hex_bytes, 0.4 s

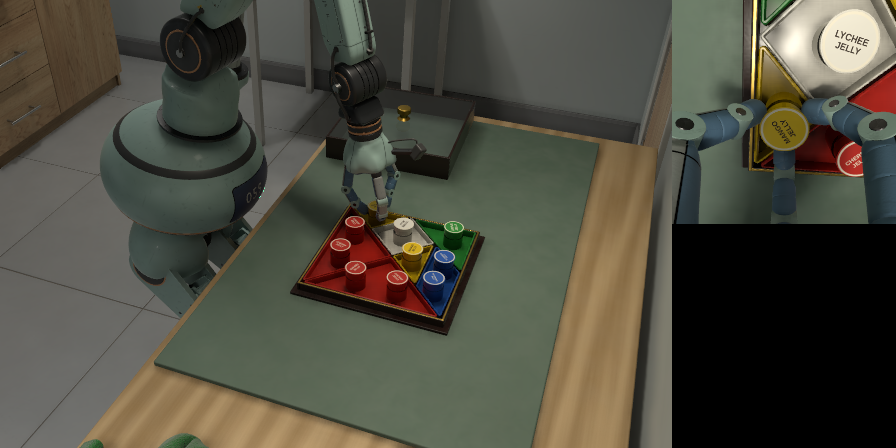R 74 801 1143, 15 99 -7, -71 6 -70, 30, tips 0 -24 146, 21 12 146, -19 11 147. Base. Camera 857, 0 59 81, 100 0 0

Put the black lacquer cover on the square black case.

8267D66CA800800800AD88007AE80483B8278047A782D806800800800
